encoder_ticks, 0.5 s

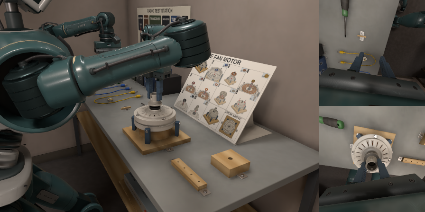R joints 105 18 -94 100 -76 88 -123, 410 -15 162, 1 0 -100, 39 -92 0, 31. L joints 116 75 -97 120 -75 103 -47, 354 328 200, -1 1 -100, -100 5 1, 46. Torso joints 323. Base. Camera 50 -731 436, 44 82 -36, 88 -47 0
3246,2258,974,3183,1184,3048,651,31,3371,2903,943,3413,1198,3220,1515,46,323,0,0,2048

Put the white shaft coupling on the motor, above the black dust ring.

3302,2249,903,3179,1235,2990,1415,0,3372,2901,944,3411,1200,3222,1515,46,321,0,0,2048
